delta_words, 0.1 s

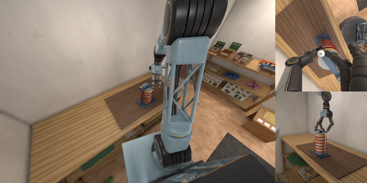R 164 586 680, 0 100 0, 2 0 -100, 20, tips 0 -24 176, 30 94 176, 0 20 178, -30 94 176. Head -17 48. Camera 883, 0 74 67, 100 0 0

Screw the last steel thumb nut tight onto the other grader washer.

R right 1 up 2 ccw 9 close 15t500504499i500500500m500493498r500501500
